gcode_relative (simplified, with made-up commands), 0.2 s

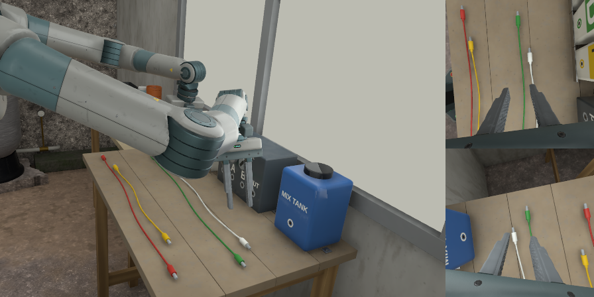R 640 -315 133, 3 -29 -96, -94 31 -12, 40. L 641 131 152, -10 19 -98, 99 7 -9, 40. Base. Camera 144 -1018 591, 49 80 -34, 87 -49 9

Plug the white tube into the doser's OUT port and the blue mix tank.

T1 G91 G1 X9.7 Y13.1 Z-22.7 A-4.9 B3.5 C5.7 S37.0
T2 G91 G1 X8.6 Y14.1 Z-28.0 A7.0 B-0.9 C0.3 S37.0
